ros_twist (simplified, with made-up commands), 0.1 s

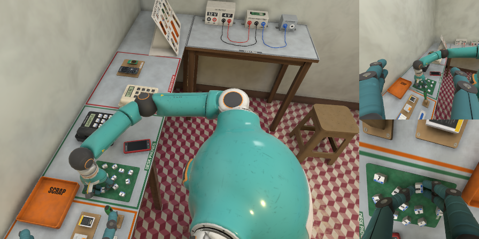R 492 81 21, -1 0 -100, 92 39 -1, 13, tips 0 -16 146, 12 15 147, -12 15 147. L 326 286 421, 57 -81 -17, -82 -55 -14, 126, tips 0 75 145, 12 -74 147, -12 -74 147. Base. Camera 103 334 879, 18 -61 -77, -96 -29 0

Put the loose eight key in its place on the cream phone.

right_twist: {linear: {x: 0.000, y: -0.015, z: 0.012}, angular: {x: 0.00, y: 0.00, z: -0.09}}
right_gripper: {position: 0.000}
right_thumb: {thumb_x: 0.000, thumb_y: 0.032, thumb_z: -0.011}
right_index: {index_x: 0.000, index_y: -0.003, index_z: -0.012}
right_middle: {middle_x: 0.000, middle_y: -0.002, middle_z: -0.012}
left_twist: {linear: {x: 0.000, y: 0.000, z: 0.000}, angular: {x: 0.00, y: 0.00, z: 0.00}}
left_gripper: {position: 0.126}
left_thumb: {thumb_x: 0.000, thumb_y: 0.000, thumb_z: 0.000}
left_index: {index_x: 0.000, index_y: 0.000, index_z: 0.000}
left_middle: {middle_x: 0.000, middle_y: 0.000, middle_z: 0.000}
cmd_vel: {linear: {x: 0.000, y: 0.000}, angular: {z: 0.00}}
